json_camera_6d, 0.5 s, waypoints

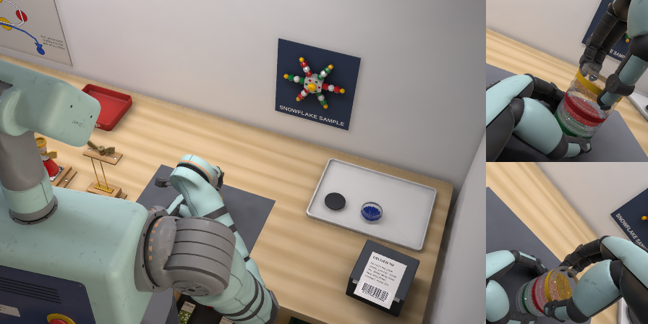R -78 76 1383, 0 67 75, 37 -69 62, 42, tips 10 12 104, 19 65 105, 4 68 105. L -77 116 1424, 94 26 21, -6 74 -67, 43, tips 13 -13 104, 19 -68 106, 5 -69 106. Base. Camera 1154, -1 -67 -74
{"right": {"position": [-0.078, 0.076, 1.383], "rotation": [-0.929, -0.274, 0.247, 0.369, -0.694, 0.618], "gripper": 0.042, "thumb": [0.010, 0.012, 0.104], "index": [0.019, 0.065, 0.105], "middle": [0.004, 0.068, 0.105]}, "left": {"position": [-0.077, 0.116, 1.424], "rotation": [0.325, -0.616, -0.718, -0.058, 0.744, -0.665], "gripper": 0.043, "thumb": [0.013, -0.013, 0.104], "index": [0.019, -0.068, 0.106], "middle": [0.005, -0.069, 0.106]}, "base": [0.000, 0.000, 0.000]}

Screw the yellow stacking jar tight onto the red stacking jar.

{"right": {"position": [-0.077, 0.076, 1.383], "rotation": [-0.926, -0.277, 0.256, 0.377, -0.690, 0.618], "gripper": 0.026, "thumb": [0.023, 0.040, 0.096], "index": [0.017, 0.048, 0.101], "middle": [0.003, 0.056, 0.102]}, "left": {"position": [-0.078, 0.118, 1.426], "rotation": [0.330, -0.620, -0.712, -0.045, 0.743, -0.668], "gripper": 0.028, "thumb": [0.016, -0.050, 0.091], "index": [0.017, -0.042, 0.099], "middle": [0.004, -0.053, 0.102]}, "base": [0.000, 0.000, 0.000]}
